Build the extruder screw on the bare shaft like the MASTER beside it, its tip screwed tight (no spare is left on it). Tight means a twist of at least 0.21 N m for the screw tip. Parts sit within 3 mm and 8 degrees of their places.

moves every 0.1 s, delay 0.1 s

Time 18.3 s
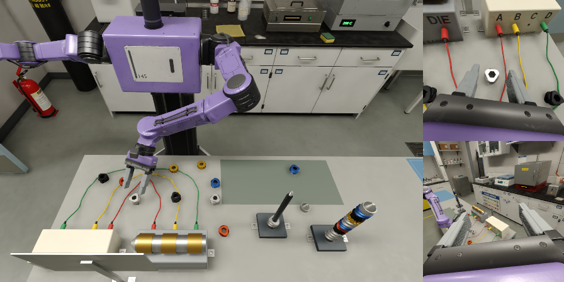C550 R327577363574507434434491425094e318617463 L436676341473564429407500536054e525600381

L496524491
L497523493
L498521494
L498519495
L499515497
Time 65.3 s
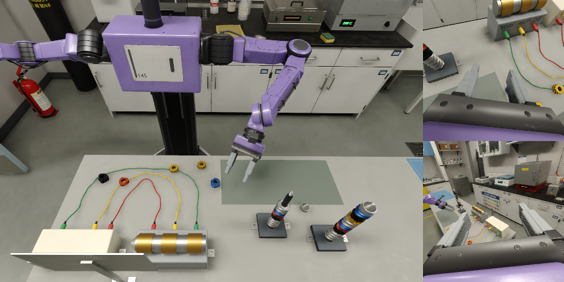C550 R327577363574507434434491425094e318617463 L521659346461567437416501554054e585609452

L437518534501524501500
L438518535501524501500
L439518536500524501500
Re500500499 L439518536500524501500e494498466
L440518536499523501500
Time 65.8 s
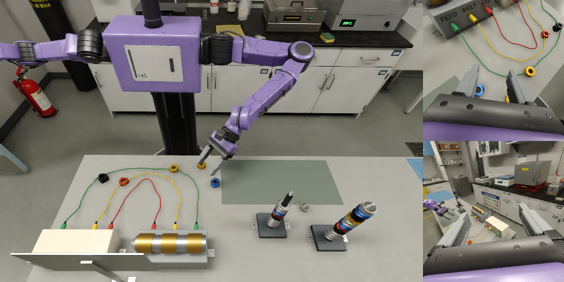C550 R327577363574507434434491425094e318617463 L496666359442567454438500578054e585607442

L440518536500523502500
L442517535499521502500
L452515529500518502500
L463512522499514501500
L478507514
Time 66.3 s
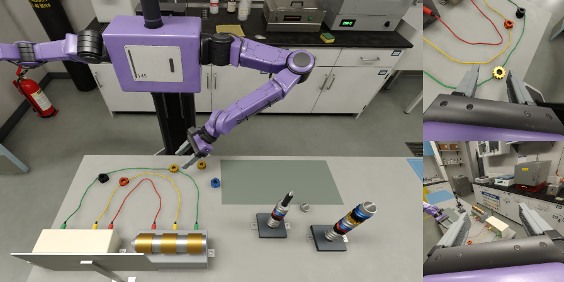C550 R327577363574507433434491425094e318617463 L473673371430566472463500593054e581607426

hold
L496501503
hold
hold
hold
L497506499
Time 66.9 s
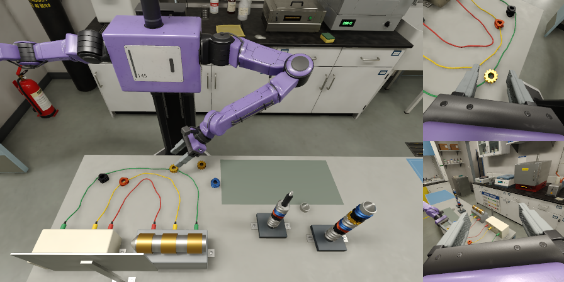C550 R327577363574507434434491425094e318617463 L469675374429566475468501595054e578607421

L494514498
L492521497
L491524497501500500500
L491523497
L493522498
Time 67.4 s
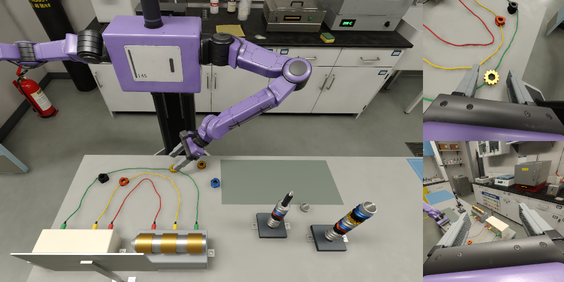C550 R327577363574507433434491425094e318617463 L467680373429566475468501595054e576609417

L495520499
L496517499
L497512499
hold
hold
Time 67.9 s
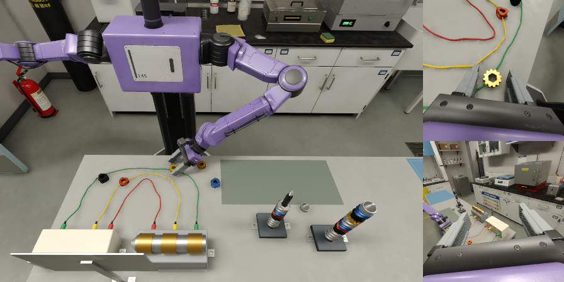C550 R327577363574507434434491425094e318617463 L464688372429566476468500595054e573613413

L500500500500500500460
L501500500500500500460
L501500500500500500466
hold
hold
